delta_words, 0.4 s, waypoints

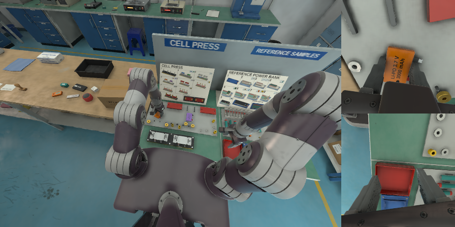R 337 647 218, 0 100 0, -10 0 100, 67. L -98 797 495, 0 100 0, 85 0 -52, 45. Base. Camera 1637, 0 85 53, 100 0 0

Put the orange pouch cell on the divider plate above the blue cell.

R right 0 tipaway 0 L left 1 up 11 near 1 tipaway 0 close 4 B500500501
